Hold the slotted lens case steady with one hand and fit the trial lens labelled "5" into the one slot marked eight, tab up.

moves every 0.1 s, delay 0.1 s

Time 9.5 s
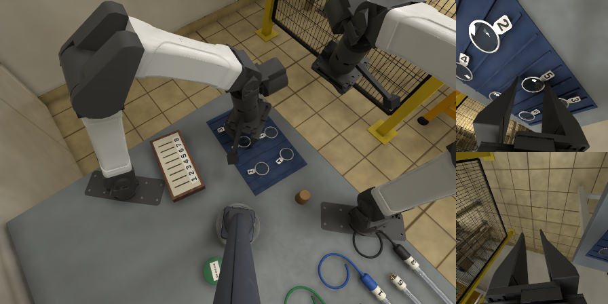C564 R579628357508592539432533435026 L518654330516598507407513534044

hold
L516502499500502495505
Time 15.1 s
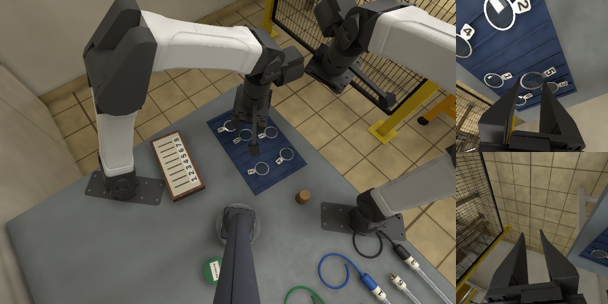C564 R573628357507590542444538427026 L518645335499600508400499508036

R468493495509473490500 L495492512482490485500
R465496489508472490500 L496500512480491487500
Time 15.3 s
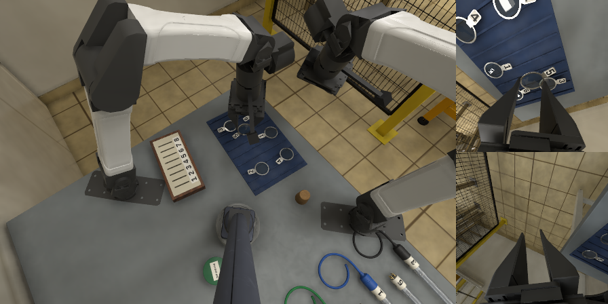C564 R568627357505589546455543421026 L516643338505600502400505501036

R464498485508472490500 L499499515481492485500
R464498482508472490500 L503494520482492483500
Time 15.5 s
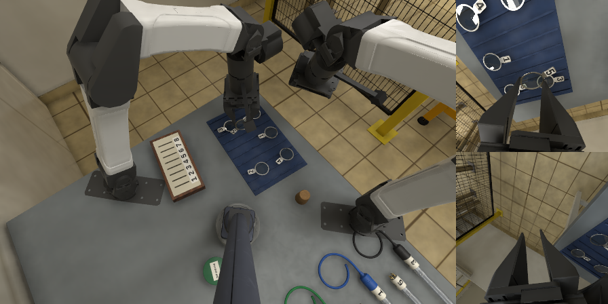C564 R563627354502588548468546417026 L515642341510599494401510494036

R466496480509473490500 L501494519481491484500
R468493480511474491500 L498495516479491485500
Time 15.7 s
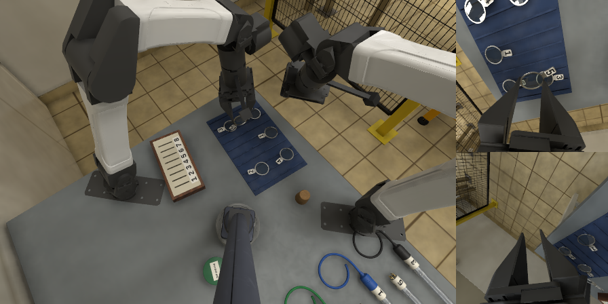C564 R556628351499587549482548414026 L514641344517598487402515487036

R468490481512474491500 L499493515479490485500
R467488483513475491500 L500490514479489485500
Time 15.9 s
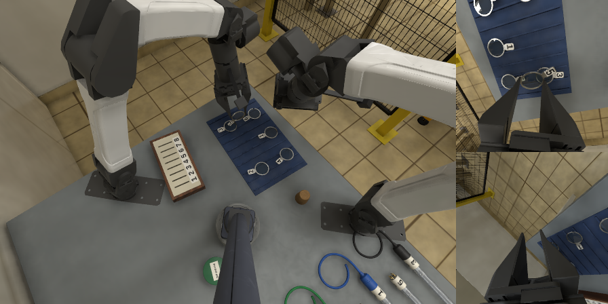C564 R551628347495586551495551414026 L512642347523595480404519480036

R461485488514475491500 L503487511479486487500
R454485492515476491500 L507486508478484489500
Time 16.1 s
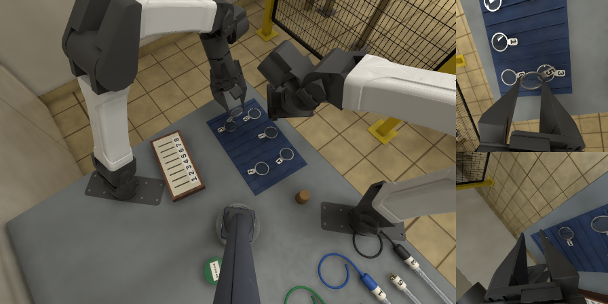C564 R547627344493584553505554416026 L512641349528593475406522474036

R450486492515476491500 L511486501477484491500
R446490490515476489500 L517486495476484494500
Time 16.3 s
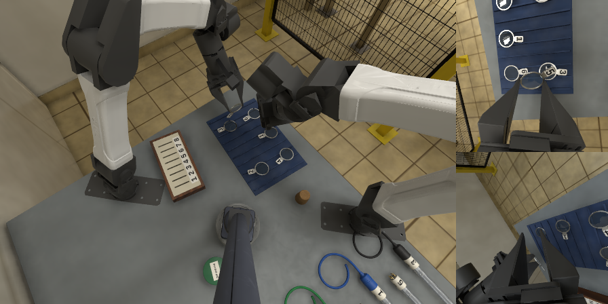C565 R539625341488581557520559422026 L512640351537588469410525464036

R443495488513477488500 L524486485476486497500
R440497486513477488500 L529485478475488499500
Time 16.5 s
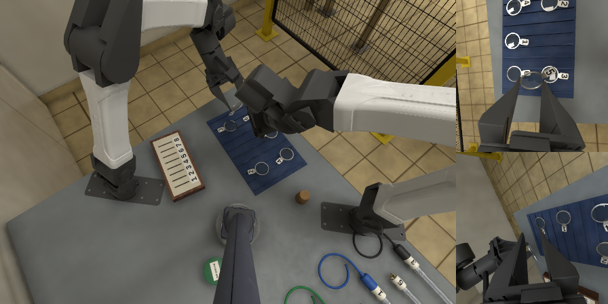C564 R532625338485579559533561428026 L513638351541583463413524456036

R443497485513478490500 L529485478477490501500
R450499486512481492500 L527486480479491501500
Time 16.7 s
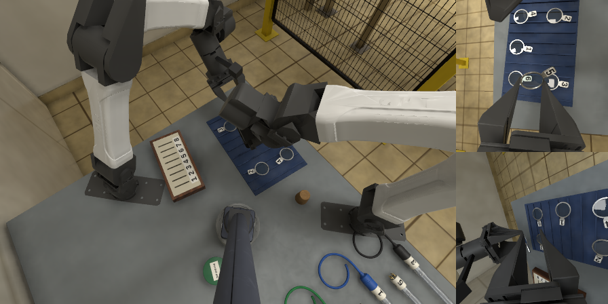C565 R524626335483578560545561434026 L516637348544580458416520450036

R466504491510484492500 L519488489482491501500
R480508497508489493500 L510490500485490500500
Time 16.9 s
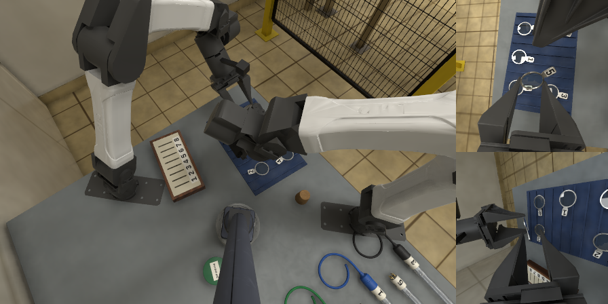C564 R518628332481576562554561442026 L520635345545576453417516447036

R490506502506493495500
hold
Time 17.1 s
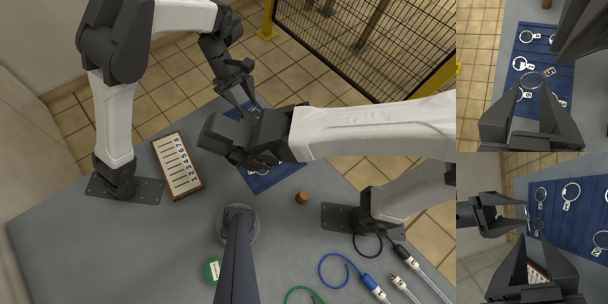C564 R515628331480575563558561446026 L521634345547574451419513443036

hold
L502497504495496501500
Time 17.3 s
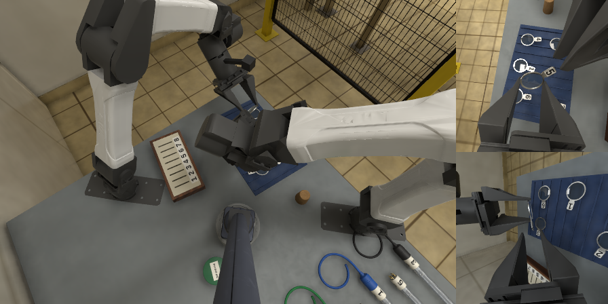C564 R515628331479574563559561448026 L521634345548572450420513441036

hold
hold
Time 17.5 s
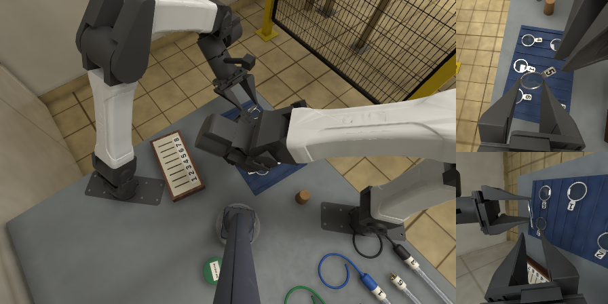C564 R514628332479574564560562448026 L521634345548572450420512441036

R500507504497498496500
R500508508494497496500
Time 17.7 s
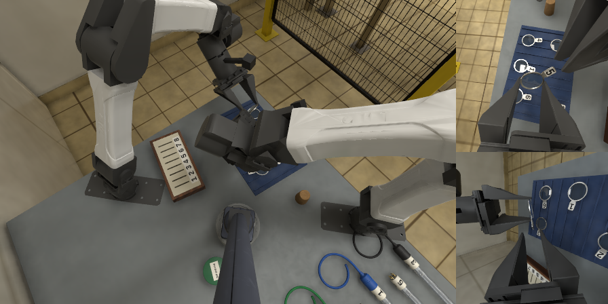C564 R514628332479574564560561449026 L521634345548572450421512440036

R502508513494497498500
R503507516495497501500
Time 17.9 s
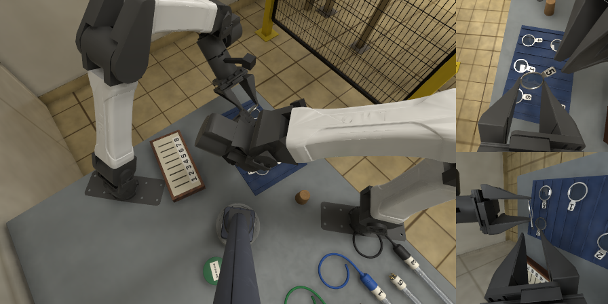C564 R515629333479576562561560448026 L521634345548572450421512440036

R503505516497497503500
R500504513499497503500
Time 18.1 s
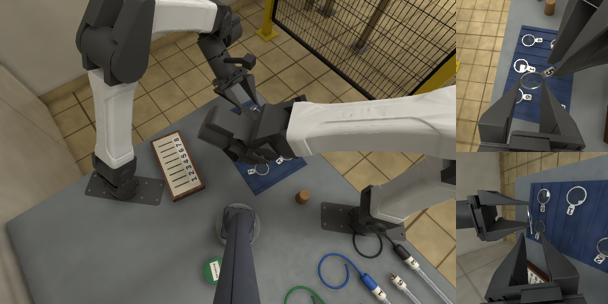C564 R516629335480577561561559446026 L521634345548572450421512440036

hold
R498501504
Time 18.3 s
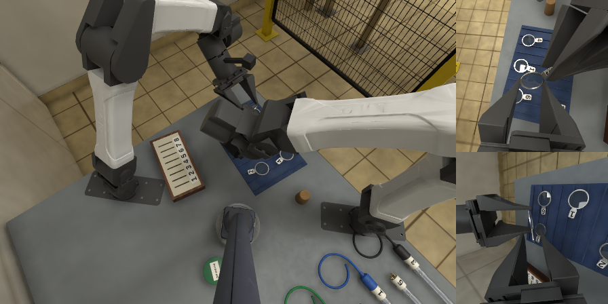C564 R517630337479577561561559447026 L521634345548572450421512440036

hold
R499500501500498502474
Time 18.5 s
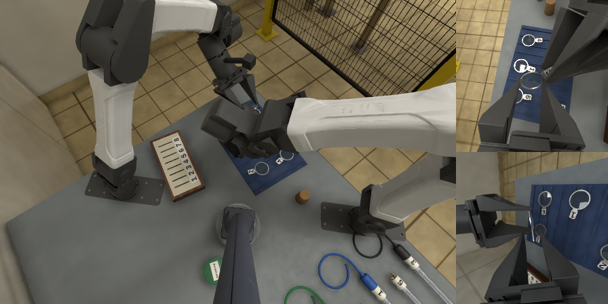C564 R516630338478576561561559447026 L521634345548572450421512440036

R500500501
hold
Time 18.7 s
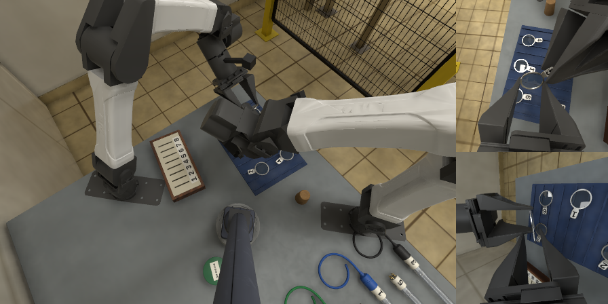C564 R516630338478576561561559447005 L521634345548572450421512440037

hold
hold
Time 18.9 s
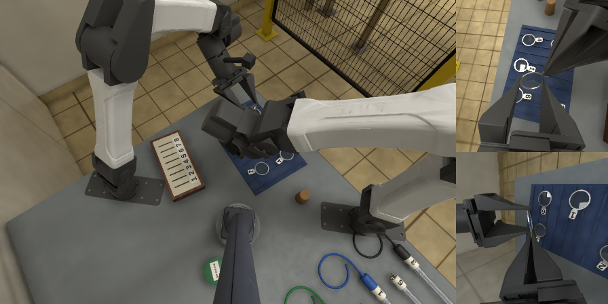C564 R516631337478577560562559448001 L521634345548572450421512440036

hold
L502499502496498500518
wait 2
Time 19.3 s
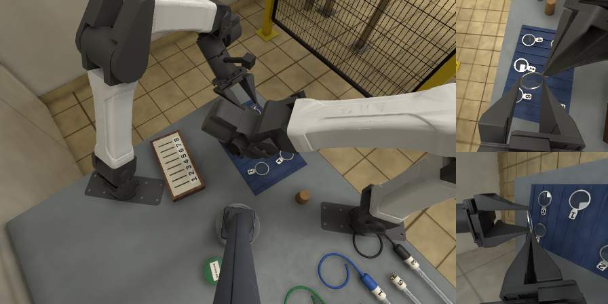C564 R516631338478577560562559448001 L521633345548572450421512440053

L502499502
R501500497499499502500 L497494502500500500500
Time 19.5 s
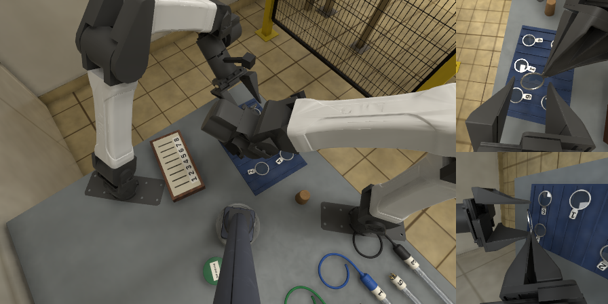C564 R516631338478577560562559448001 L521633345549572450421512440054

R504503490497499500500 L487483501507504500500
R507505482495499500500 L476477491512510500500
R508508475491498501500 L465475472517517501500
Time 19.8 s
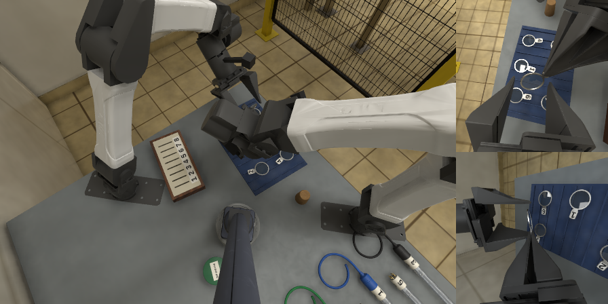C564 R516631337478577560562559448001 L520633345548572450421512440054

R512508472487497503500 L456472457521521501500
R515508473484497505500 L447475445522523502500
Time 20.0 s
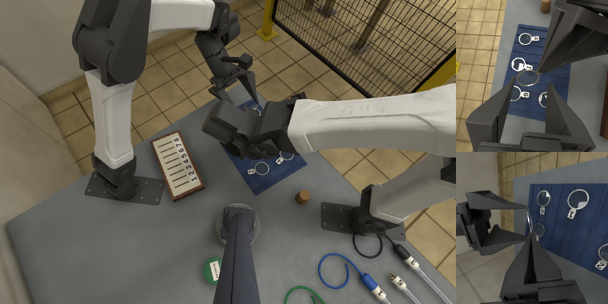C565 R516632335477578558562558447001 L517630344546576454417517446054

R517506477481497507500 L441483440521523503500
R516504481480496507500 L439490442522523504500
